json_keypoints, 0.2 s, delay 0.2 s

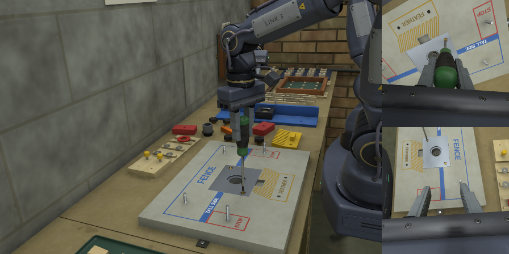R 430 -76 232, 0 67 -74, 100 0 -1, 48. L 357 213 190, -1 0 -100, 49 87 0, 29. Base. Camera 140 957 503, 40 -85 -35, -91 -41 -6
{"right": {"points": [430.0, -156.6, 320.9, 395.6, -75.6, 232.4, 464.0, -75.8, 232.0]}, "left": {"points": [358.5, 212.7, 310.1, 369.0, 234.4, 190.0, 344.8, 191.7, 190.2]}, "base": [0.0, 0.0, 0.000]}

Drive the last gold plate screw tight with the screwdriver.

{"right": {"points": [430.3, -156.6, 320.6, 395.9, -75.5, 232.2, 464.3, -75.8, 231.8]}, "left": {"points": [358.6, 214.9, 310.1, 352.8, 223.1, 190.0, 361.1, 204.4, 190.1]}, "base": [0.0, 0.2, 0.000]}
